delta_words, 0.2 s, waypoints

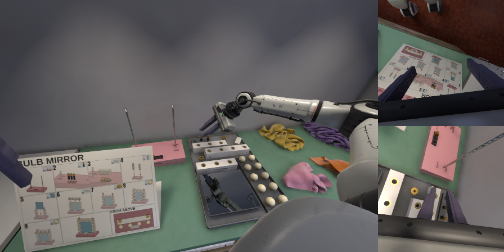R 74 392 546, -56 78 27, -22 -46 86, 26. L -329 187 92, 0 100 0, -80 0 -60, 128. Base. Head -37 33. Camera 567, 0 55 84, 100 0 0

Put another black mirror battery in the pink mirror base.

R right 6 down 14 away 28 tipnear 6 cw 6 tipleft 3 L right 0 B500500500 E500500
